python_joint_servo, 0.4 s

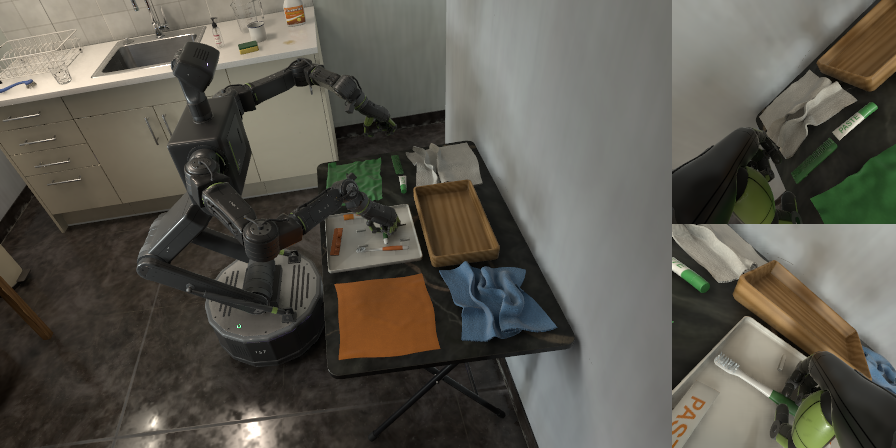R joints 77 54 -86 102 50 -62 57, 554 -251 1, 0 0 -100, 100 0 0, 2, tips 18 34 106, 18 57 108, 6 44 67, -10 40 60, -21 40 54. L joints 91 37 -84 97 61 -75 57, 573 133 114, -1 1 -100, -100 8 1, 23, tips 16 -21 106, 17 -73 108, 6 -43 74, -10 -40 66, -22 -39 60. Torso joints 259. Base. Camera 547 -1335 1029, -10 74 -66, 99 0 -15
right.servo_j([1.337, 0.949, -1.499, 1.776, 0.878, -1.079, 0.991])
right.gripper.move(0.002)
right.move_thumb(0.018, 0.034, 0.106)
right.move_index(0.018, 0.057, 0.108)
right.move_middle(0.006, 0.044, 0.067)
right.move_ring(-0.010, 0.040, 0.060)
right.move_little(-0.021, 0.040, 0.054)
left.servo_j([1.587, 0.652, -1.467, 1.687, 1.067, -1.317, 0.992])
left.gripper.move(0.023)
left.move_thumb(0.016, -0.021, 0.106)
left.move_index(0.017, -0.073, 0.108)
left.move_middle(0.006, -0.043, 0.074)
left.move_ring(-0.010, -0.040, 0.066)
left.move_little(-0.022, -0.039, 0.060)
torso.move(0.259)
base.move(0.000, 0.000, 0.000)

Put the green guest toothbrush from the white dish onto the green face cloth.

right.servo_j([1.348, 0.951, -1.493, 1.781, 0.891, -1.093, 0.985])
right.gripper.move(0.000)
right.move_thumb(0.018, 0.038, 0.104)
right.move_index(0.019, 0.052, 0.105)
right.move_middle(0.006, 0.044, 0.063)
right.move_ring(-0.010, 0.041, 0.057)
right.move_little(-0.021, 0.041, 0.052)
left.move_thumb(0.016, -0.020, 0.106)
left.move_index(0.017, -0.073, 0.107)
left.move_middle(0.006, -0.044, 0.074)
left.move_ring(-0.009, -0.040, 0.066)
